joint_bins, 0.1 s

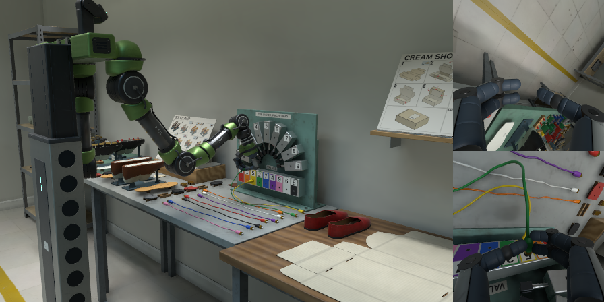R joints 2 30 91 -17 -102 -109, 665 -223 145, 14 36 -92, -29 91 31, 4, tips 0 -10 126, 12 10 131, -12 11 131. L joints 70 0 121 -45 -69 -132, 142 703 141, -13 45 -88, -45 76 46, 23, tips 0 20 130, 12 -19 130, -12 -19 130. Torso joints 597. Base. Camera -634 -1623 564, 64 75 -17, 76 -65 -1

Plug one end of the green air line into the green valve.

129 130 115 127 134 137 0 128 128 128 128 128 128 128 128 128 128 128 128 128 128 128 47 128 128 128 128 128 128 128 128 128 128 128 128 128
